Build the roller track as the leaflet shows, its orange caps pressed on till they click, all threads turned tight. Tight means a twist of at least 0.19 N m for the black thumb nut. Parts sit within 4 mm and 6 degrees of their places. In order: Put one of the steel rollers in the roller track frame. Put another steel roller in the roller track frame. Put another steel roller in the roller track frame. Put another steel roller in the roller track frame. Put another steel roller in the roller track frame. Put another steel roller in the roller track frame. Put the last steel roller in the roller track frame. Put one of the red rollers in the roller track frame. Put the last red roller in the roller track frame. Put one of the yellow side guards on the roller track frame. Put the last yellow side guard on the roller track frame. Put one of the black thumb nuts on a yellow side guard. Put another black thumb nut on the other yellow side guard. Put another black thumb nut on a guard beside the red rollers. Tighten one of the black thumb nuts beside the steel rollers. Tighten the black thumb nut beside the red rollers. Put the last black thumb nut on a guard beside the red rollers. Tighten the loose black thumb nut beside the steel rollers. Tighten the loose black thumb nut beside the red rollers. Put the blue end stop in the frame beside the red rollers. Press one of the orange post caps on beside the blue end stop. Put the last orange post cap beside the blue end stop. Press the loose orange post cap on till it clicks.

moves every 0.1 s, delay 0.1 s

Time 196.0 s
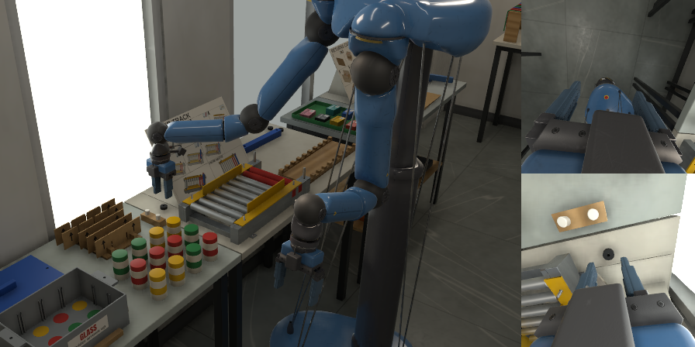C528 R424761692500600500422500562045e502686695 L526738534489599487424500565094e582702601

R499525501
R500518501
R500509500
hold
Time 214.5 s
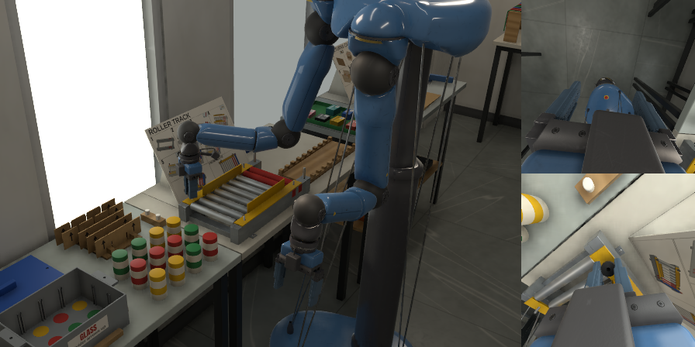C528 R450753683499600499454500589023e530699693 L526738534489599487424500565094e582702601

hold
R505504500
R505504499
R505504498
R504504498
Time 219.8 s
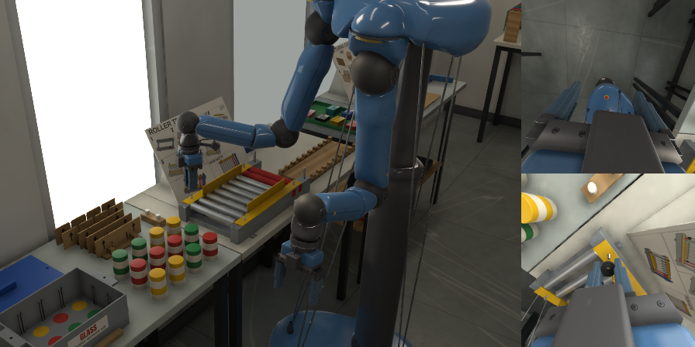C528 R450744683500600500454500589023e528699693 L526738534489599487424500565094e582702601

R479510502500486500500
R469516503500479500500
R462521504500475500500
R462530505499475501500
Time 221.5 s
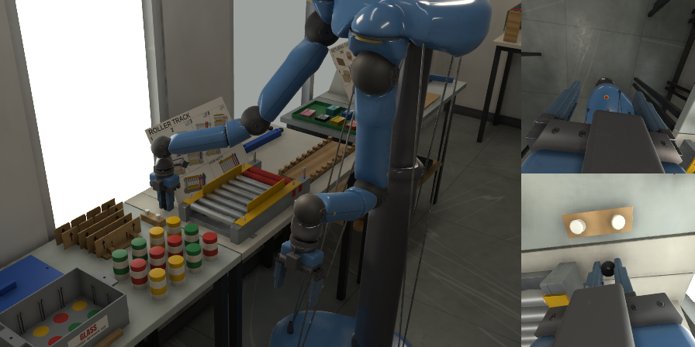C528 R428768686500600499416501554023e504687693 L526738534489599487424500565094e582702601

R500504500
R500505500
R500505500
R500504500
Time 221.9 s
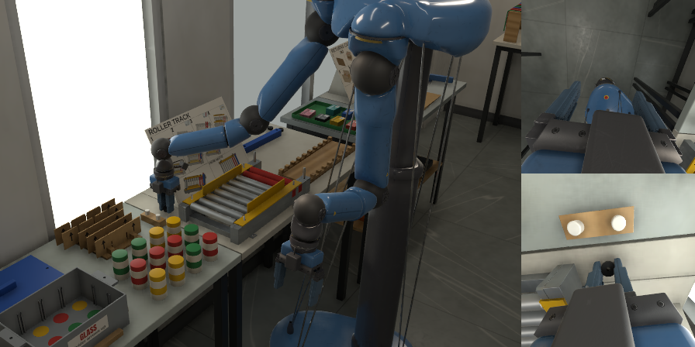C528 R427770686500600499416501554023e503686692 L526738534489599487424500565094e582702601

R501503500
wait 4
R500499500500500500521
hold
R500500500
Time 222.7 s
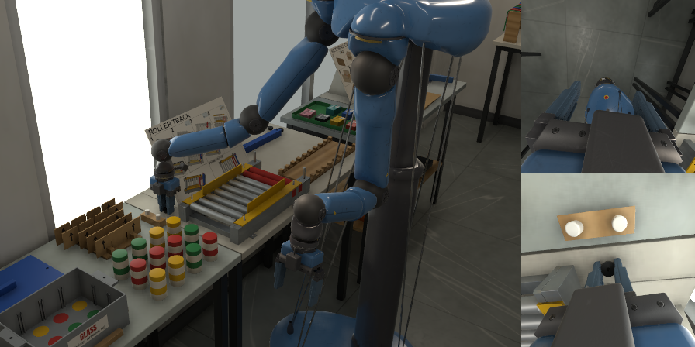C528 R428771686500600499416501554023e503686692 L526738534489599487424500565094e582702601

hold
hold
hold
hold
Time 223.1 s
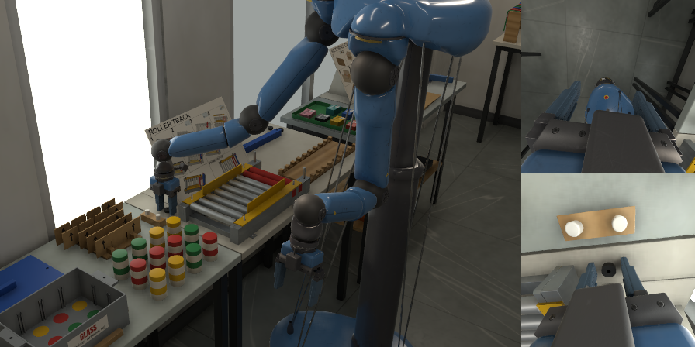C528 R428771686500600499416501554044e503686692 L526738534489599487424500565094e582702601

hold
R501500502
R502500504500500500460
R502500503500500500460
R501500501500500500460
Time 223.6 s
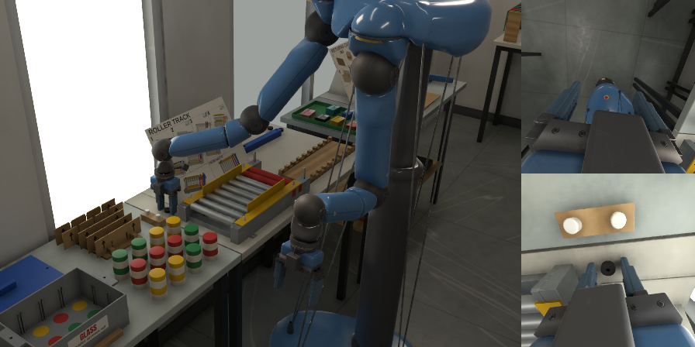C528 R428771687500600499416501554035e504687693 L526738534489599487424500565094e582702601

R501500500500500500465
hold
hold
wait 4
R502486500
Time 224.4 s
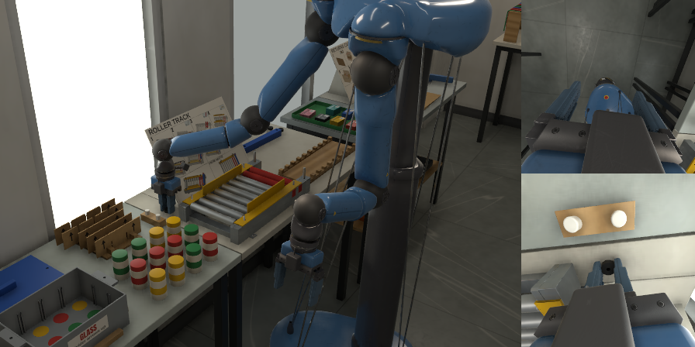C528 R428771687500600499416500554023e504687693 L526738534489599487424500565094e582702601

R505472499500502500500
R513461498500507500500
R524455496500511500500
R535458494500516499500
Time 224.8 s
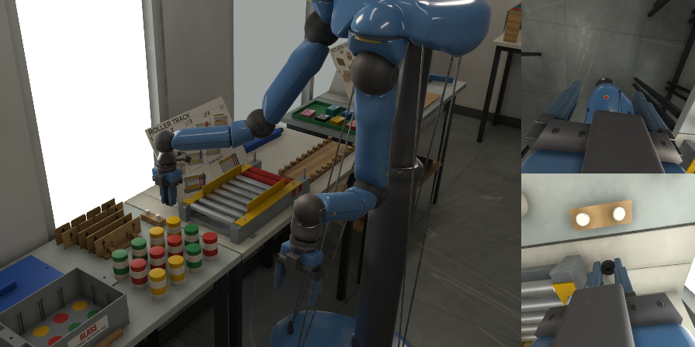C528 R432758686499600499420500560023e514693693 L526738534489599487424500565094e582702601

R541466494500519499500
R536475495500517499500
R526483496500513499500
R513492497500507499500
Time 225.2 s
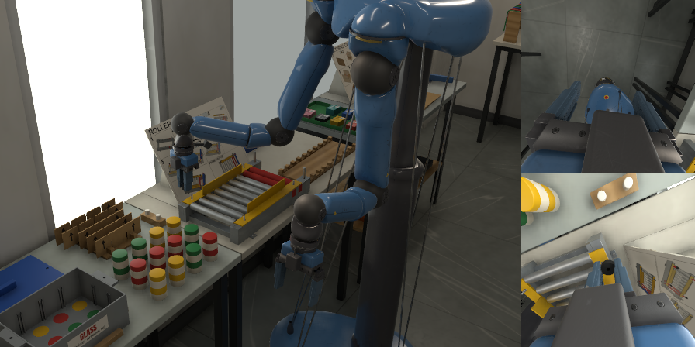C528 R448744683499600499437500577023e527698693 L526738534489599487424500565094e583702601

R504498499
hold
hold
R500508501
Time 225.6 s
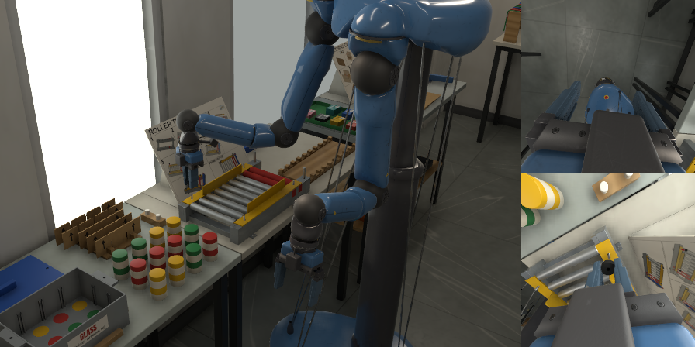C528 R450743683500600499440501580023e528699693 L526738534489599487424500565094e582702601

R500516502
R500515501
R500510501
R500507500501500500500
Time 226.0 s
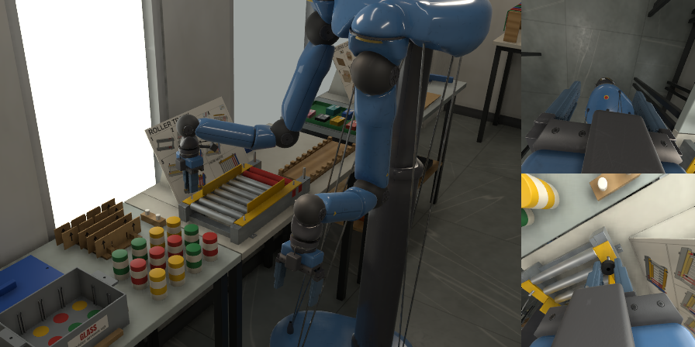C528 R450748683500600499440501580023e528699693 L526738534489599487424500565094e582702601

R500505500
hold
hold
hold
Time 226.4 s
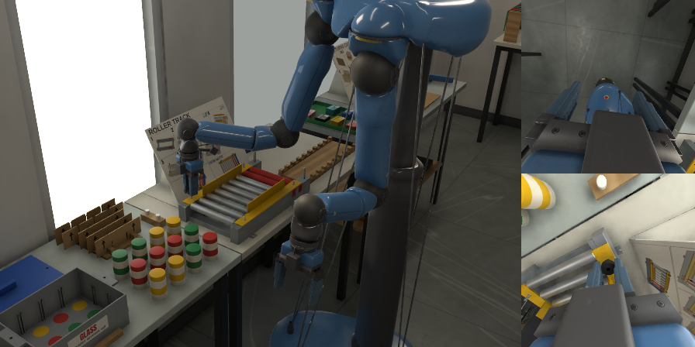C528 R450750683500600500440500580023e528699693 L526738534489599487424500565094e582702601

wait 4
R501500501
R501501501
R501502500
R500504500
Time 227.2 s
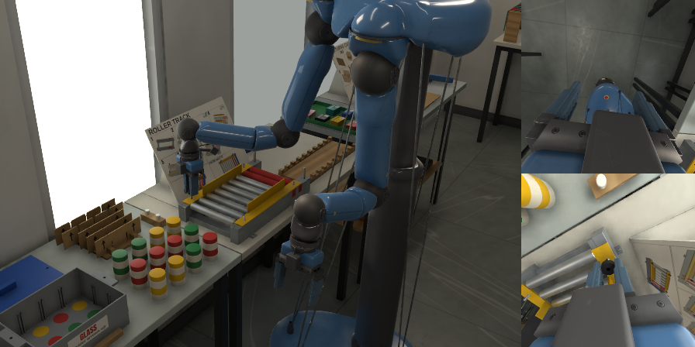C528 R450751684500600500440500580023e529699693 L526738534489599487424500565094e582702601

R500504500
R500504500
R500504500500500501500
R500504500
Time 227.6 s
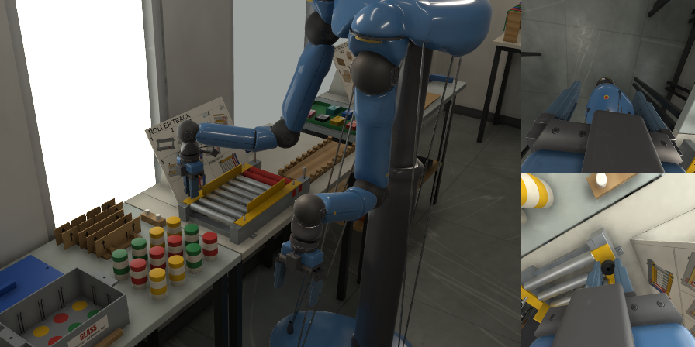C528 R450753684500600500440500580023e529699693 L526738534489599487424500565094e582702601

R500504500
R500505500
hold
hold
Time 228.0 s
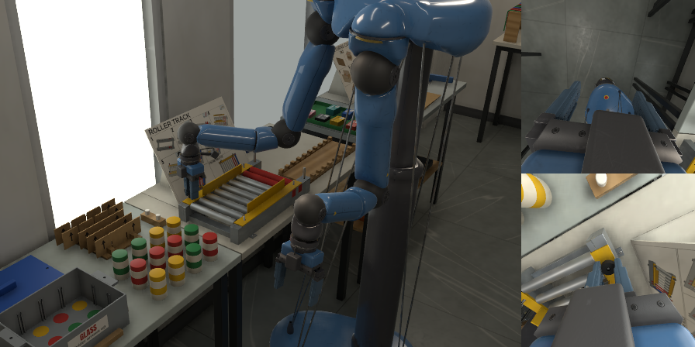C528 R450754684500600500440500580023e529699693 L526738534489599487424500565094e582702601

R500500500
hold
hold
hold
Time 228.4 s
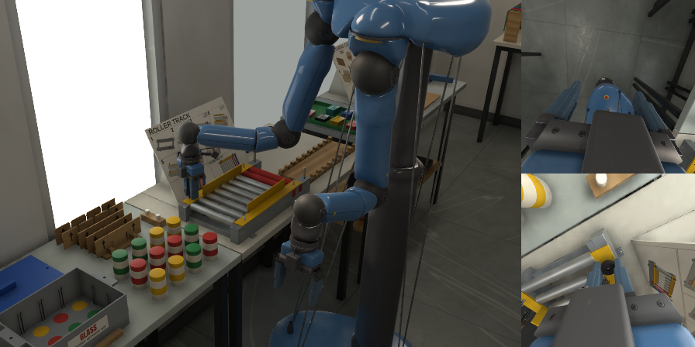C528 R450754684500600500440500580023e530699693 L526738534489599487424500565094e582702601

hold
hold
hold
hold
R500500500500500500511
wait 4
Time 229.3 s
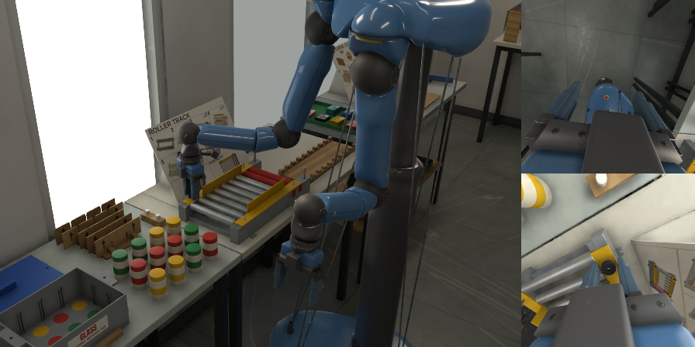C528 R450754683500600500440500580034e529699693 L526738534489599487424500565094e582702601

hold
R501487505
R503475513499501501510
R509470527
R517471541498501502500
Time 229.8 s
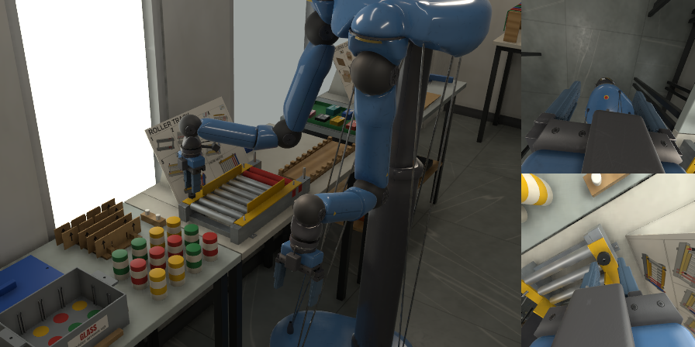C528 R452745690499600499440500580042e532700695 L526738534489599487424500565094e582702601

R524477548498502503500
R530485551498502502500
R534490550498502502500
R535494549498502503500
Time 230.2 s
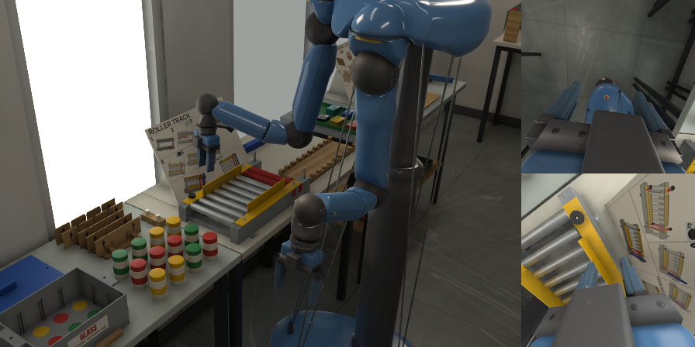C528 R465737711494600495443500582044e544702699 L526738534489599487424500565094e582702601

R537497548499502502500
R538498548499502502500
R537499548499502502500
R536501549499502502500
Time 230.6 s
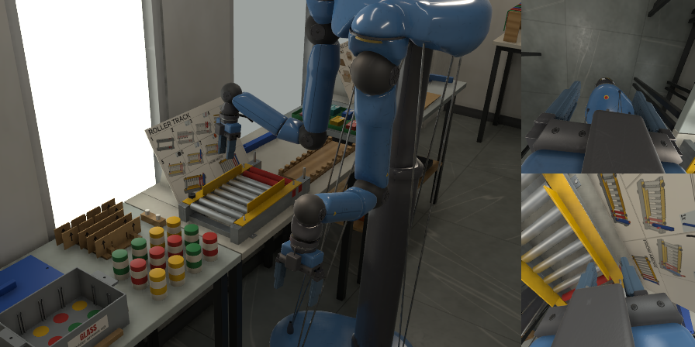C528 R482736731490599493445500584044e554703697 L526738534489599487424500565094e582702601

R533501551498502503500
R530501554498502503500
R524501556499502502500
R517500558499502502500
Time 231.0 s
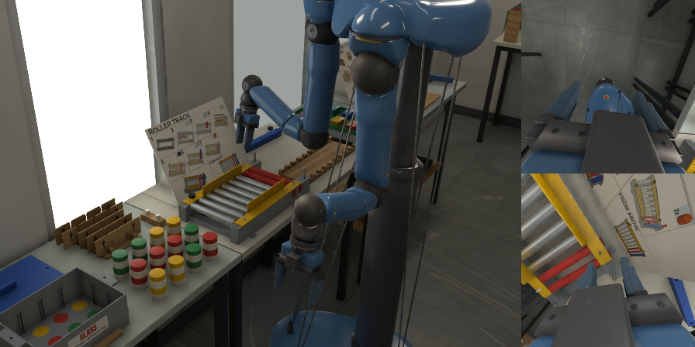C528 R496736754485598490448500585044e552703700 L526738534489599487424500565094e582702601

R508500561499502503500
R499500562499502503500
R489500561499502502500
R480501559499502502500
